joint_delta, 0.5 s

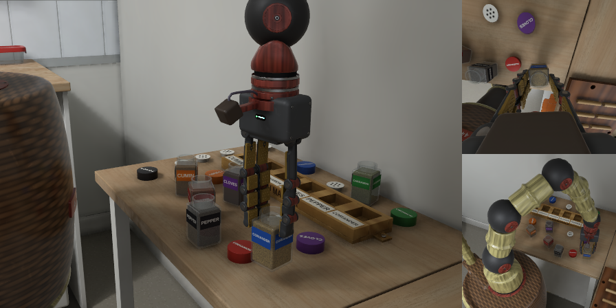R joints 14 18 43 99 0 20 -47, 492 -115 108, 1 0 -100, 54 -84 1, 45. Torso joints 322. Base. Camera 325 -761 416, 16 94 -31, 99 -16 1

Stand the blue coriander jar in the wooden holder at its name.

R411563447402500590639495 B500500500
